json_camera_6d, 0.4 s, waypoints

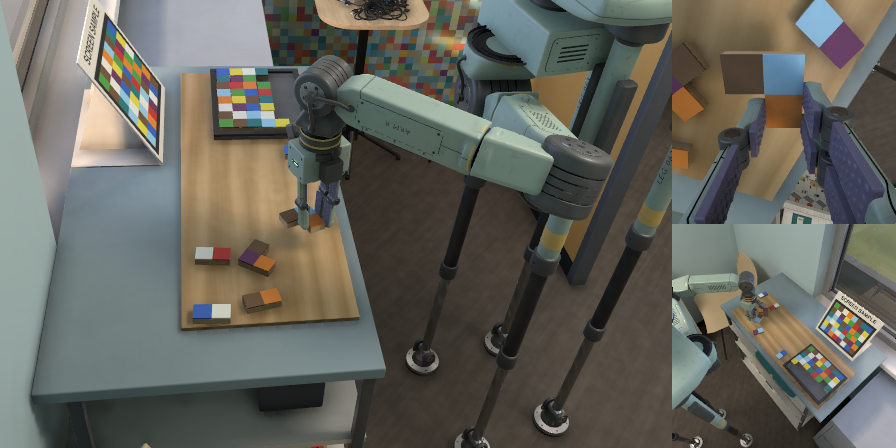R -36 -16 1220, -8 75 66, 84 -30 45, 27. Base. Camera 879, 9 -74 -66
{"arm": {"position": [-0.036, -0.016, 1.220], "rotation": [-0.534, -0.589, 0.606, 0.842, -0.304, 0.447], "gripper": 0.027}, "base": [0.000, 0.000, 0.000]}

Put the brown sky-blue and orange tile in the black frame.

{"arm": {"position": [-0.056, -0.127, 1.343], "rotation": [-0.868, -0.383, 0.316, 0.489, -0.552, 0.675], "gripper": 0.017}, "base": [0.000, 0.000, 0.000]}
